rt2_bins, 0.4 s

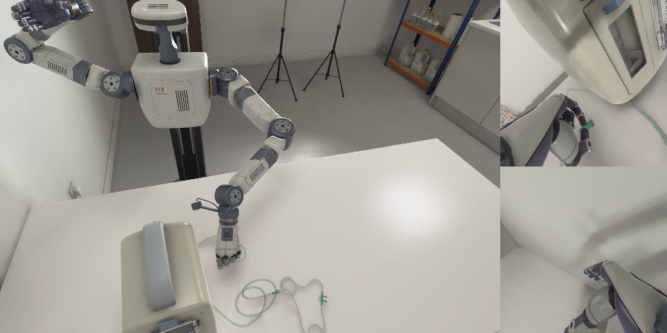R 293 -265 1414, 87 47 15, 48 -88 0, 96, tips 15 -12 123, 21 106 124, 4 106 125, -13 107 122, -28 104 102. L 721 163 787, 14 -2 -99, -98 11 -14, 0, tips 18 -34 106, 20 -53 108, 6 -45 63, -10 -43 56, -22 -42 51. Camera 1162 168 1628, -72 11 -69, 12 99 3

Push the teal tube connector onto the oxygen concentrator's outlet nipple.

0 128 128 128 128 128 128 0 128 128 128 128 128 128 128 128 128 128 128 128 128 128 128 128 128 128 128 128 128 255 128 131 129 128 126 129 128 128 128 128 128 128 128 128 128
